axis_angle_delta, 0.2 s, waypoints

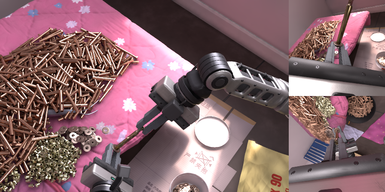R 490 -100 268, 32 64 -70, -83 -18 -53, 10. L 525 -28 188, 60 -71 -37, -74 -33 -59, 12. Camera 238 197 972, 37 -42 -83, -72 -69 3

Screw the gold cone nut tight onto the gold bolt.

right position: 0.0 0.0 0.0; rotation: 0.32 0.62 -0.71 26.6; gripper: 0.0
left position: 0.0 0.0 0.0; rotation: -0.58 0.72 0.39 0.1; gripper: 0.0
